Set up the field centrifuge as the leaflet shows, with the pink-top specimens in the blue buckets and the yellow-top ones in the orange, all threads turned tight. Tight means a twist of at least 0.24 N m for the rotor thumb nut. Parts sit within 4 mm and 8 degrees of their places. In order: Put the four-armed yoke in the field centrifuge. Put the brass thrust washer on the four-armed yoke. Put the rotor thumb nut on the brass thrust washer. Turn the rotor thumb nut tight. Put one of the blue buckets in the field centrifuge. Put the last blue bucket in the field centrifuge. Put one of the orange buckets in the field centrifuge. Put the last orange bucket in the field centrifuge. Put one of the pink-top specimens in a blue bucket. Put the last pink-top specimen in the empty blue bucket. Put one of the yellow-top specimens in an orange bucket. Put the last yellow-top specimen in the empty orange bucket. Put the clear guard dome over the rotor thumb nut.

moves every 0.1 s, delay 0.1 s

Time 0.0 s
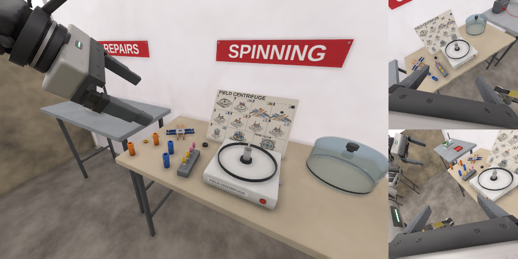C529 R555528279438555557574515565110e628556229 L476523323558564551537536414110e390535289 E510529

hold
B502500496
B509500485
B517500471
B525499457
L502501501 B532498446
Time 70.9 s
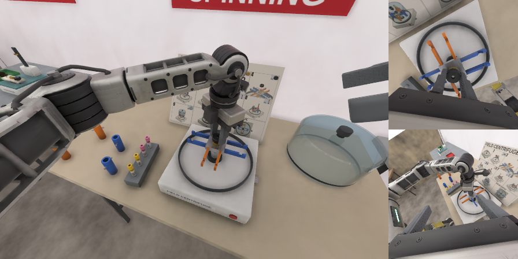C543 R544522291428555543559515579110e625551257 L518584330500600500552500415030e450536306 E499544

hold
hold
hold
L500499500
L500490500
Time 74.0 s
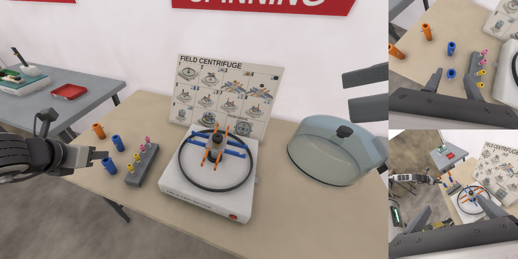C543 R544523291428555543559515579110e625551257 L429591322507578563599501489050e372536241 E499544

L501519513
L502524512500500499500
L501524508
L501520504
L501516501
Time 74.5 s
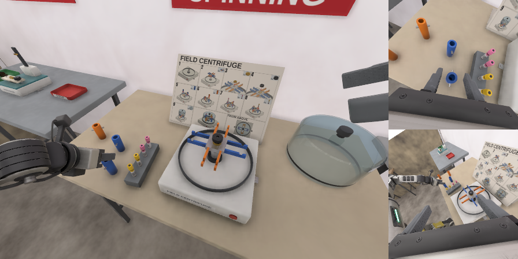C543 R544523291428555543559515579110e625551257 L430600326507578563599500489050e373540246 E499544

L500509500
hold
hold
L500500500500500500460
L500500500500500500460
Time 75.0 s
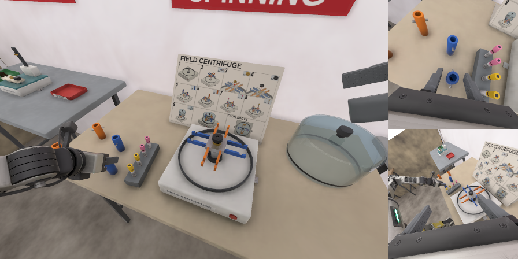C543 R544523291428555543559515579110e625551257 L430605327507578563599500489050e373542247 E499544

L500500500500500500460
L500500500500500500490
L500498500500500500490
L500490500500500500490
L501480500
L504466501
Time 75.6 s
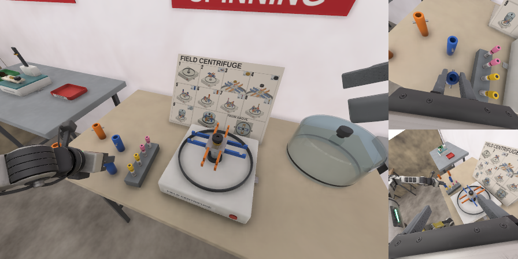C543 R544523291428555543559515579110e625551257 L430603327507578563599500489028e373542246 E499544

L509456502500501500500
L518454503500502500500e503492514
L528457505500503500500e506495526
L537465506500504500500
L545474507500505500500
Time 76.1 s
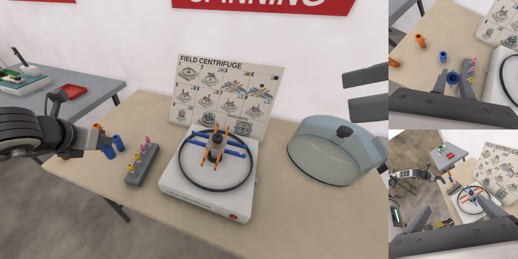C543 R544522291428555543559515579110e625551257 L438581328509578562599500486028e374538252 E499544

L549482509500505500500
L551488510500505500500
L552491509500505500500
L552491508500505500500
L552492508501505500500e541498540
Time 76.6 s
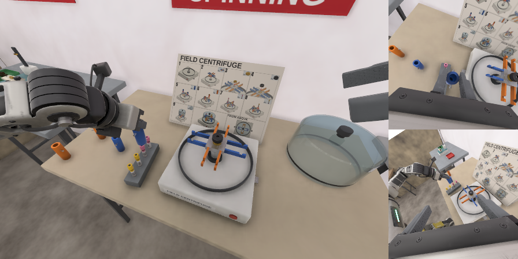C543 R544522291428555543559515579110e625551257 L464571333514578561597500477028e389541278 E499544

L552492509501505500500
L553491509500506499500
L551492508500506499500
L541499506500504500500
L529504504500503500500
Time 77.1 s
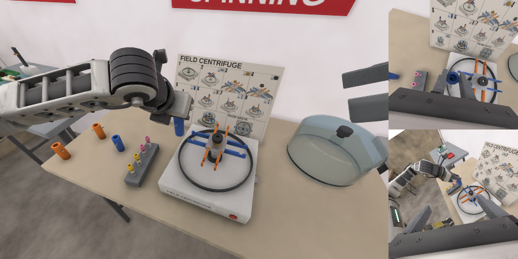C543 R544523291428555543559515579110e625551257 L493567338521578559595500467028e412540297 E499544

L515504502
hold
L500500500
hold
L500502500
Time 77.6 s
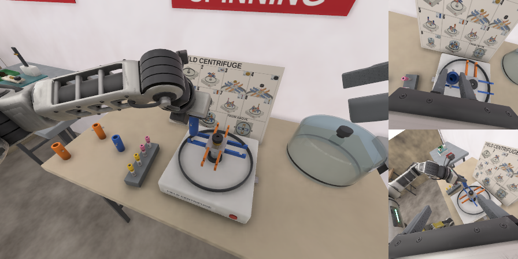C543 R544522291428555543559515579110e625551257 L501568339522578559594500465028e419541300 E499544

L500509500
L500517500
L500525500
L500530500
L500526500
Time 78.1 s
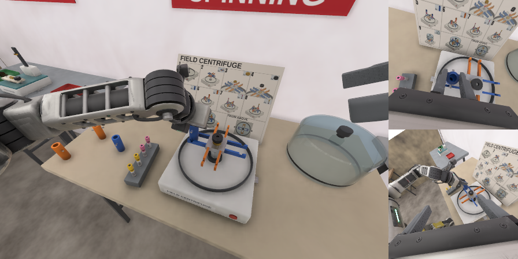C543 R544523291428555543559515579110e625551257 L501577339522578559594500465028e418545300 E499544

L500518500
L499513500e497504498
L500510500e498502499
L500505500
hold
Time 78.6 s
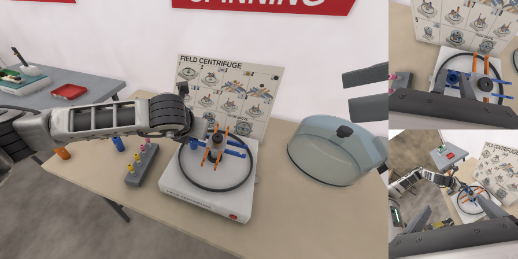C543 R544522291428555543559515579110e625551257 L501585339522578559594500465028e418549298 E499544

hold
R507499509499505499500 L500501499500501500520
R515498519499510498500 L500499499
R521503527498514497500 L500490500
R525510531498517496500 L497481501500499500500
